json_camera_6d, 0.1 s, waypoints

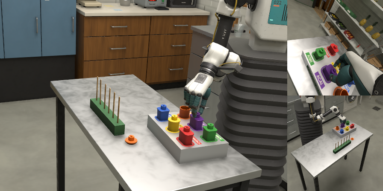R 192 61 1351, -9 94 33, -60 22 -77, 15, tips 15 26 124, 15 68 126, 6 43 70, -10 40 64, -21 39 56. Base. Camera 641, 7 -93 -36
{"arm": {"position": [0.192, 0.061, 1.351], "rotation": [0.794, 0.267, -0.546, -0.602, 0.219, -0.768], "gripper": 0.015, "thumb": [0.015, 0.026, 0.124], "index": [0.015, 0.068, 0.126], "middle": [0.006, 0.043, 0.070], "ring": [-0.010, 0.040, 0.064], "little": [-0.021, 0.039, 0.056]}, "base": [0.000, 0.000, 0.000]}

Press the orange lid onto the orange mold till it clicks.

{"arm": {"position": [0.192, 0.061, 1.352], "rotation": [0.794, 0.263, -0.548, -0.602, 0.224, -0.766], "gripper": 0.015, "thumb": [0.015, 0.025, 0.124], "index": [0.015, 0.068, 0.125], "middle": [0.006, 0.043, 0.072], "ring": [-0.010, 0.040, 0.065], "little": [-0.021, 0.039, 0.058]}, "base": [0.000, 0.000, -0.001]}
